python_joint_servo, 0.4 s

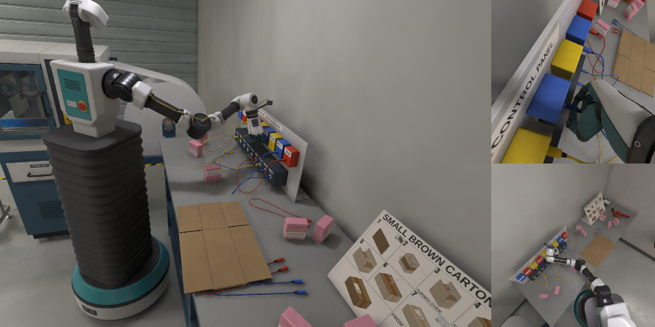R joints 26 57 73 28 -106 133, 384 -689 195, 43 -5 -90, -78 -53 -33, 0, tips 17 37 105, 19 57 107, 7 43 65, -10 40 59, -21 38 54. Torso joints 435. Base. Camera -931 -1008 764, 85 25 -47, 33 -94 9
arm.servo_j([0.446, 0.988, 1.282, 0.486, -1.858, 2.314])
arm.gripper.move(0.000)
arm.move_thumb(0.017, 0.037, 0.105)
arm.move_index(0.019, 0.057, 0.107)
arm.move_middle(0.007, 0.043, 0.065)
arm.move_ring(-0.010, 0.040, 0.059)
arm.move_little(-0.021, 0.038, 0.054)
torso.move(0.435)
base.move(0.000, 0.000, 0.000)

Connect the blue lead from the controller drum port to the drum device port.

arm.servo_j([0.535, 0.946, 1.183, 0.402, -1.832, 2.238])
arm.move_thumb(0.022, 0.061, 0.088)
arm.move_index(0.024, 0.033, 0.089)
arm.move_ring(-0.010, 0.040, 0.058)
arm.move_little(-0.020, 0.038, 0.055)
base.move(0.000, 0.000, 0.001)
